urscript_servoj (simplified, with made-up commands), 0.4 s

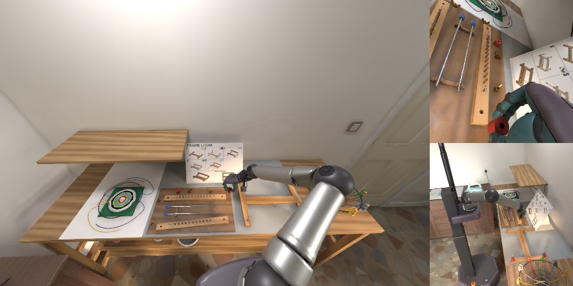R joints 57 70 52 96 -24 27 -69, 544 -58 107, 1 0 -100, 54 84 1, 18, tips 15 29 124, 23 61 125, 6 64 125, -10 41 58, -21 40 53. Torso joints 850. Base. Camera 28 136 890, 78 -15 -60, -19 -98 0
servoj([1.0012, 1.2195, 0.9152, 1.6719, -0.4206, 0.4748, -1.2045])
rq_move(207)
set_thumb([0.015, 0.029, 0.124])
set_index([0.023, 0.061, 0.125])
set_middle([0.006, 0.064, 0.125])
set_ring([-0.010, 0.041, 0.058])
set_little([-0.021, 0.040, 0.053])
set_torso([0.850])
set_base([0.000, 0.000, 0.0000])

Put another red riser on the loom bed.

servoj([1.3399, 1.1073, 0.9355, 1.9929, -0.4262, 0.4001, -1.2722])
rq_move(246)
set_thumb([0.016, 0.050, 0.118])
set_index([0.022, 0.051, 0.122])
set_middle([0.006, 0.053, 0.121])
set_ring([-0.011, 0.042, 0.056])
set_little([-0.022, 0.042, 0.051])
set_base([0.000, 0.000, -0.0001])
